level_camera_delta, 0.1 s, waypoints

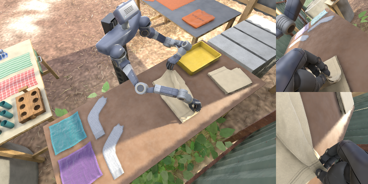R 353 1095 501, 15 87 -47, 84 14 53, 1, tips 17 44 122, 21 61 125, 4 59 125, -13 55 122, -28 57 109. L 199 1033 918, -21 97 -13, 81 25 54, 0, tips 14 -51 120, 27 -56 125, 4 -60 126, -12 -54 122, -28 -54 109. Base. Camera 1959, -8 84 54, 100 9 0

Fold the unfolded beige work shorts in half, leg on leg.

R502502501498500501499t503529483i499479491m501492496r500501500l500501500 L508510504499500502500t506475484i493518492m501512494r500500500l500500500 B500499500
